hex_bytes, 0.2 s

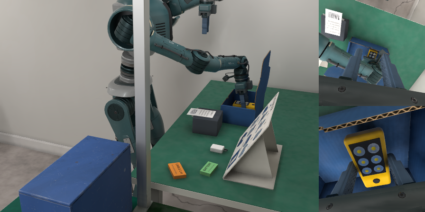R 416 705 1708, 20 98 -8, 40 0 92, 55. L 209 352 1727, 1 100 0, 30 0 96, 35. Base. Camera 753, 0 39 92, 100 0 0

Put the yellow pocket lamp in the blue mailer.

8218018CB800800800878800800800800800800AF8800800800
